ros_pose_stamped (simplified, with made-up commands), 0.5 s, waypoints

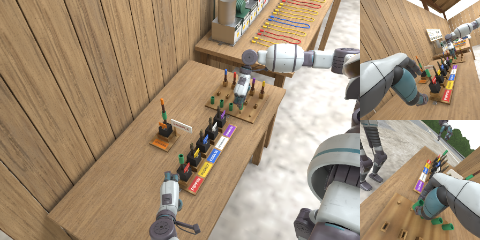R 599 -355 79, 0 -1 -100, -6 100 -1, 6, tips 22 38 153, 24 75 155, 9 54 86. L 540 319 214, 22 -52 -83, -59 60 -54, 68, tips 21 -14 153, 30 -102 155, 6 -102 155. Base. Camera 150 735 1242, 42 -52 -74, -82 -57 -7
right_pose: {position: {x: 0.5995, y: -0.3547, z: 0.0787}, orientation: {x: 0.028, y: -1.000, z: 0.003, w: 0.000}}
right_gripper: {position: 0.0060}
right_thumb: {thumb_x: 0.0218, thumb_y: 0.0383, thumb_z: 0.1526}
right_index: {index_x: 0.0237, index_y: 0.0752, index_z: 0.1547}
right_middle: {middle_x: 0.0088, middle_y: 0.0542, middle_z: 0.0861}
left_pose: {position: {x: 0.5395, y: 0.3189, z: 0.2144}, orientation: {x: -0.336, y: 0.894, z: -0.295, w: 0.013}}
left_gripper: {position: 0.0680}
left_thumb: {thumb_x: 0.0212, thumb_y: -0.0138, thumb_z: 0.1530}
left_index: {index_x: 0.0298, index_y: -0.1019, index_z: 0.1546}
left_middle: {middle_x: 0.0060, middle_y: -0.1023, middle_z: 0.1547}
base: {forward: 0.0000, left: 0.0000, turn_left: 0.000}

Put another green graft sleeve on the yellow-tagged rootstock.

right_pose: {position: {x: 0.6040, y: -0.2909, z: 0.1687}, orientation: {x: 0.028, y: -1.000, z: 0.002, w: 0.001}}
right_gripper: {position: 0.0000}
right_thumb: {thumb_x: 0.0227, thumb_y: 0.0486, thumb_z: 0.1498}
right_index: {index_x: 0.0251, index_y: 0.0646, index_z: 0.1516}
right_middle: {middle_x: 0.0088, middle_y: 0.0544, middle_z: 0.0792}
left_pose: {position: {x: 0.5400, y: 0.3189, z: 0.2142}, orientation: {x: -0.336, y: 0.894, z: -0.295, w: 0.013}}
left_gripper: {position: 0.0685}
left_thumb: {thumb_x: 0.0214, thumb_y: -0.0137, thumb_z: 0.1525}
left_index: {index_x: 0.0305, index_y: -0.1019, index_z: 0.1541}
left_middle: {middle_x: 0.0061, middle_y: -0.1025, middle_z: 0.1543}
